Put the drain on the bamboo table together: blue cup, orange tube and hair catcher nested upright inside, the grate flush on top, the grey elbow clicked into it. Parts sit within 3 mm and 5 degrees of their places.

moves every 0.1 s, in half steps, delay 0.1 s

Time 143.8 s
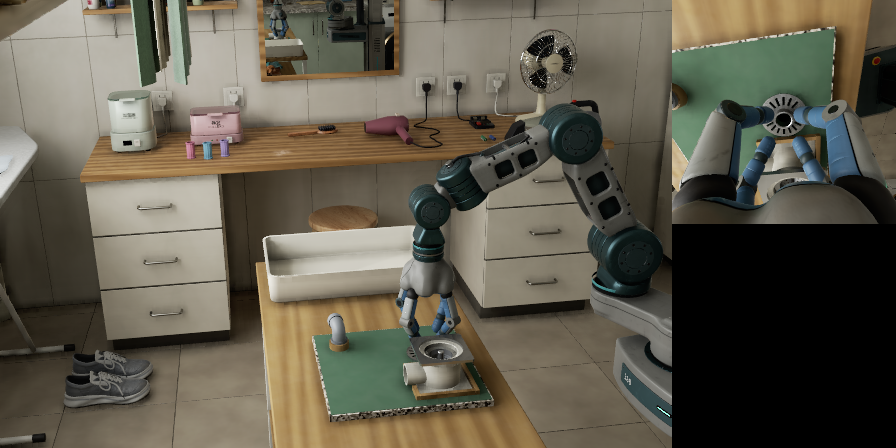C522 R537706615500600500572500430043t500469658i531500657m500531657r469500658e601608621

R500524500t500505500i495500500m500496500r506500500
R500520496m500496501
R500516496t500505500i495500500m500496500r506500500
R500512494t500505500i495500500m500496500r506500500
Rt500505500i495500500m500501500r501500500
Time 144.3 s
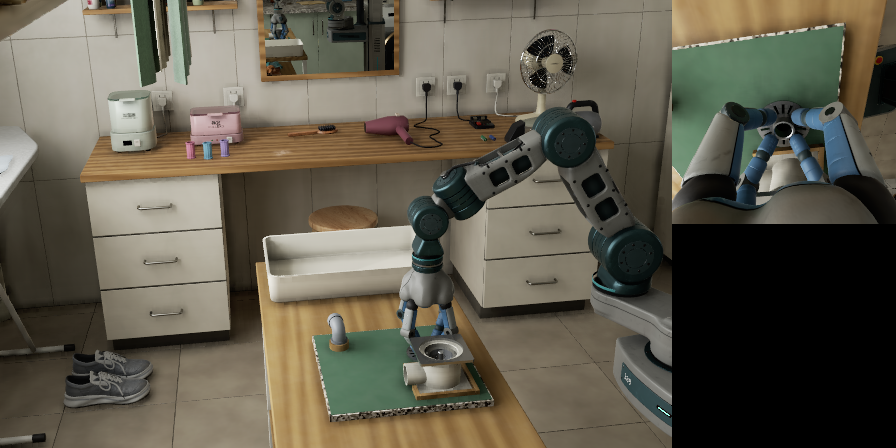C522 R537712616501600499572498430032t500474658i527500657m500525658r474500658e599610621

R500502496t500505500i495500500m500501500
Rt500505500i495500500
Rt500500499i495500500
Rt500504498i495500498m500494498r508500497
Rt500509495i488500493m500486493r516500493
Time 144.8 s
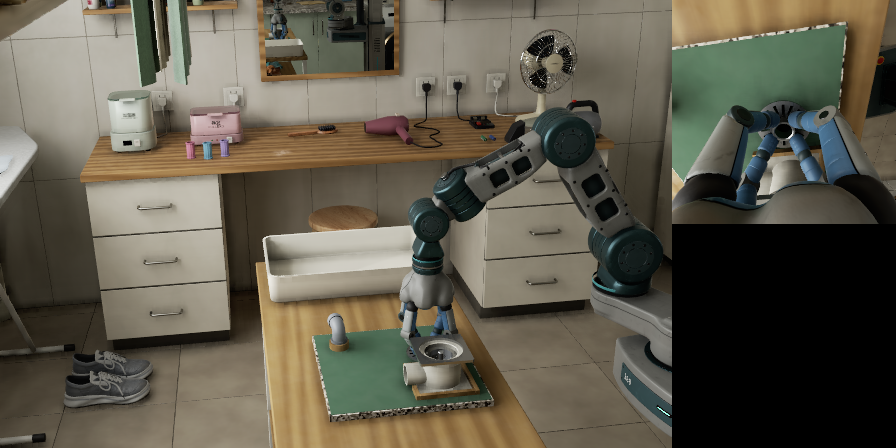C522 R537712616500600499572499430027t500479658i521500658m500525658r475500658e599610621

Rt500514493i480500488m500479489r522500489
Rt500514493i480500488m500479489r522500489
Ri480500489m500480490
Ri481500490
R500496496
R500486496
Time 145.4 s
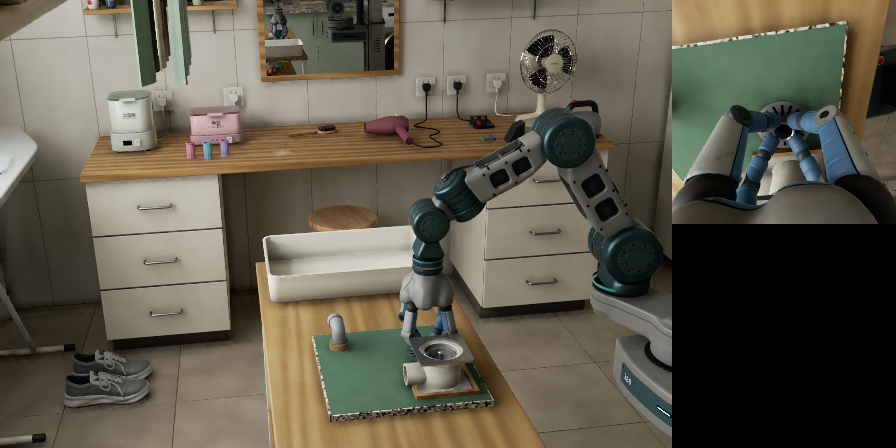C522 R537712616500600499572499430023t500480657i520500657m500523657r477500657e599610621

R500468496
R500446494
R500426492
R500408490t500509497i487500494m500486494r515500494
R503404482t500510496i485500492m500484493r517500492
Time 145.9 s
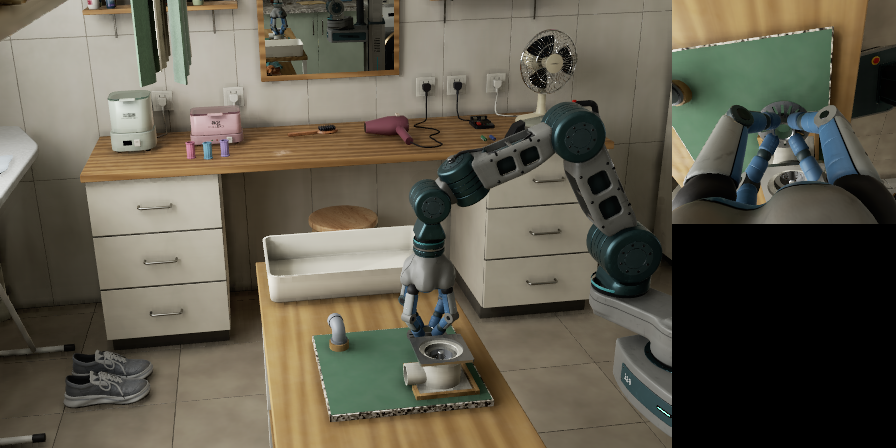C522 R537700615500600500572500430023t500480657i520500657m500523657r477500657e603607621

R505412468t500512495i482500491m500482492r519500491
R506436454t500513493i480500489m500479490r522500489
R508462442
R509492436r521500489
R511520432
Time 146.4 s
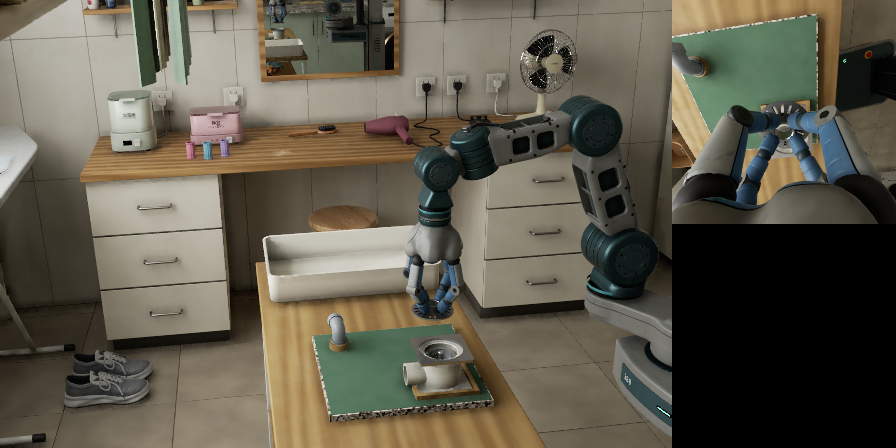C522 R539683604500600500572500430023t500480657i520500657m500523657r477500657e609603617

R509534436e491506484
R508536448
R505528466
R503520478
R502512490
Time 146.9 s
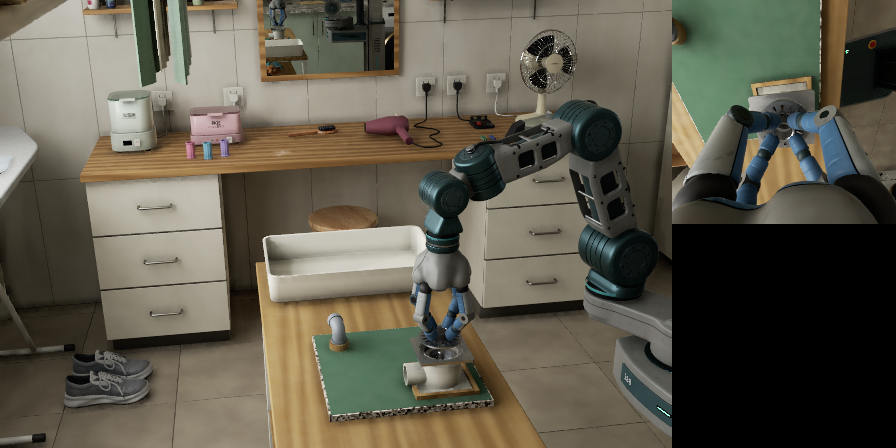C522 R541691591500600500572500430023t500480657i520500657m500523657r477500657e607604613

hold
R500498500
hold
hold
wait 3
R502506500
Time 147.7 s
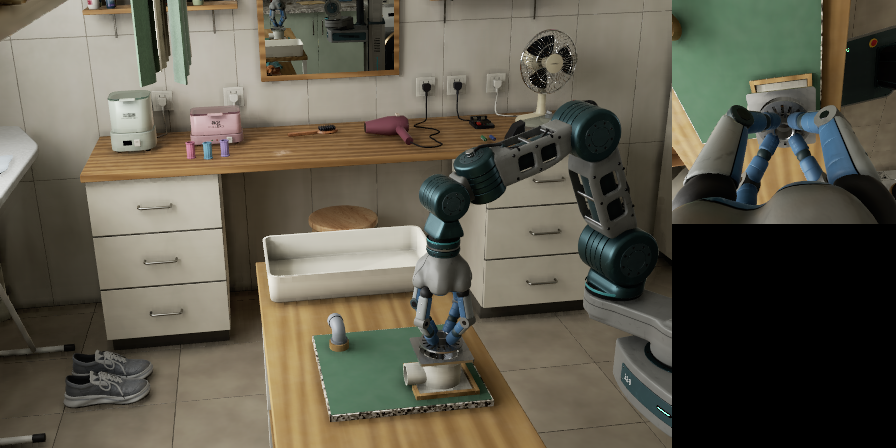C522 R541692590500600500572500430023t500480657i520500657m500523657r477500657e606604612

R502512498
R500514498
R500516500t500509496i485500492m500484492r516500492
R500514500t500503499i495500498m500494498r506500498
R500512500t500499500i501500500m500501500r499500500
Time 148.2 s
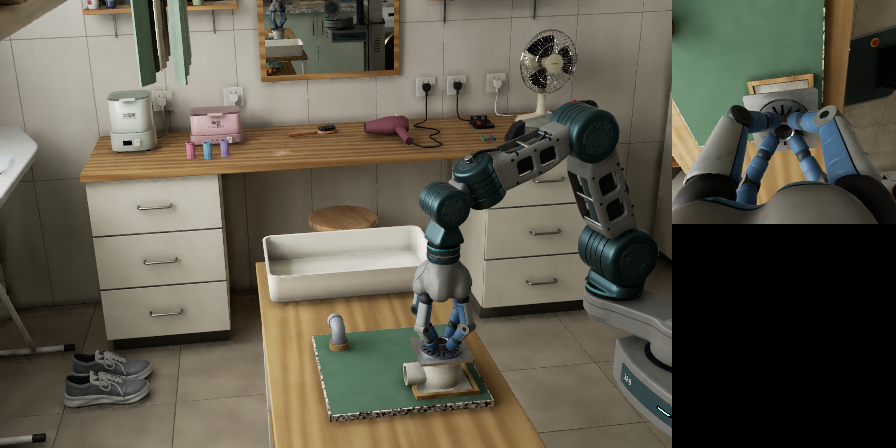C522 R541696590500600500572500430024t500480657i520500657m500523657r477500657e605605612

Rt500497500i503500500m500503500r497500500
Rt500495500i505500500m500505500r495500500
Rt500492500i508500500m500507500r493500500
Rm500504500r493500500
Ri506500500r494500500
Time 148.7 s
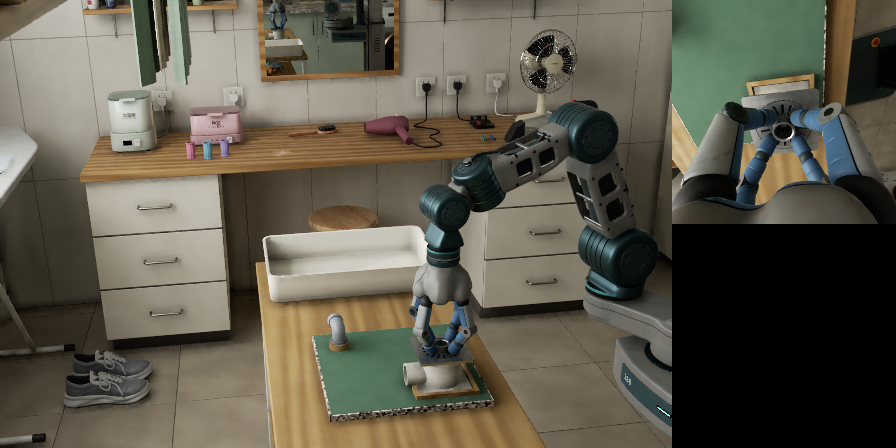C522 R541696590500600500572500430038t500473657i527500657m500529657r472500657e605605612

Rr496500500
hold
Ri500500501r499500500
Ri499500500r501500500
Rt500501500i497500499m500497499r503500499
Rt500506498i491500497m500490497r510500497
R500496500t500504498i493500497m500492497r508500497
R500486500t500497500i502500500m500502500r499500500
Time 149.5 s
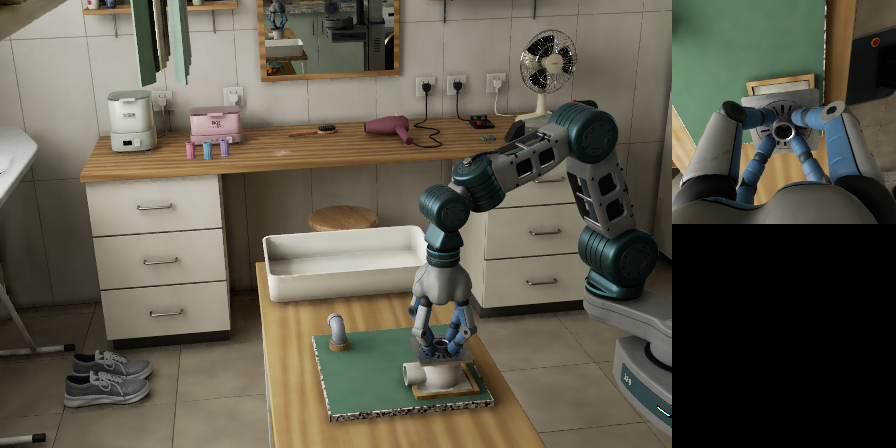C522 R541697590500600500572500430032t500474656i525500656m500525656r473500656e605605612

R496472504500506500500t500487502i514500502m500514502r488500502
R488460510500514500500t500486502i516500503m500517503r485500503
R473460519500522500500
R459470530500530500500m500506500
R449484536500538500500r498500500
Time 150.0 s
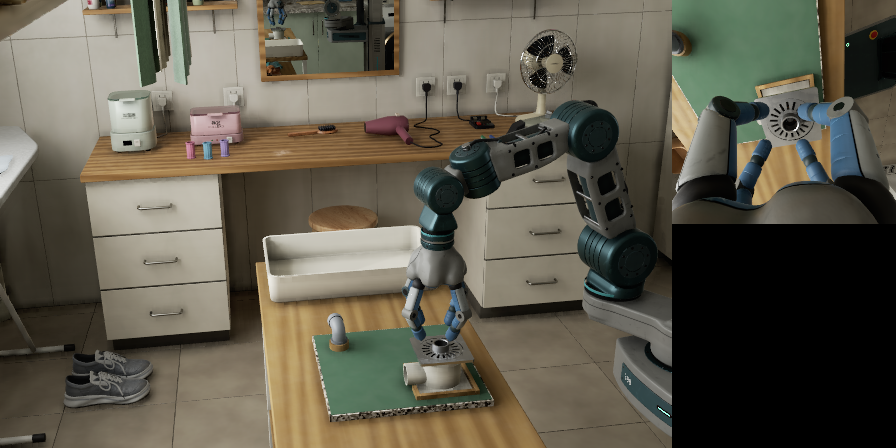C522 R538688593500600500563500422060t500460658i539500658m500539658r461500658e605605613

R448492538500540500500i501500500
R451496534500540500500
R455500532502538500500
R455504532502538500500
R457504530500538500500
